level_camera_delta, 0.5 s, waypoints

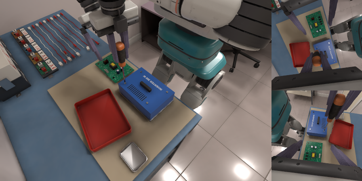R -121 442 526, 34 87 -37, -74 1 -67, 128. L -72 376 410, -1 100 0, 85 1 52, 29. Base. Camera 614, -4 82 57, 100 5 0

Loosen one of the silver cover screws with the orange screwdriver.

R500500500 L499501501500626500471 B500500500
